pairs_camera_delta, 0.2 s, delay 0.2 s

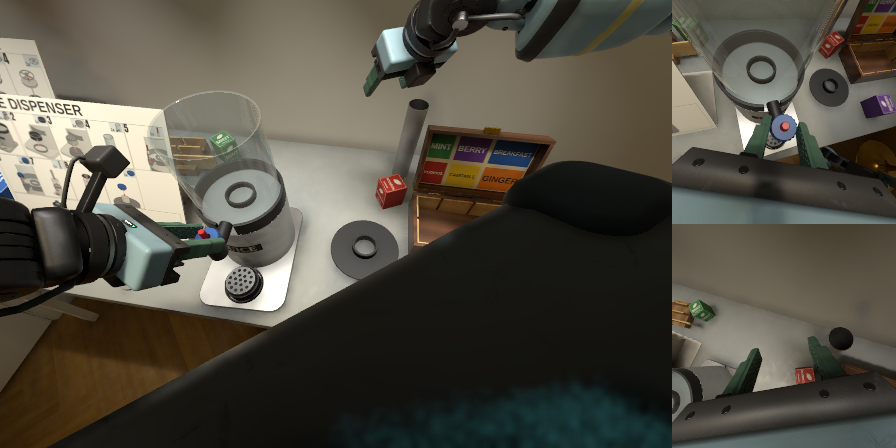R 95 -259 489, -22 0 97, 93 -31 21, 65. L -191 21 381, 34 -1 94, 84 45 -31, 35. Base. Camera 544, 0 -55 -83

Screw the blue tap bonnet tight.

R: position x=+0 y=+0 z=+0 | L: position x=-1 y=-2 z=+2 rotation rx=+0.4 ry=+10.7 rz=+16.3 grip=-5 | base forward=+0 left=+0 turn_left=+0.0
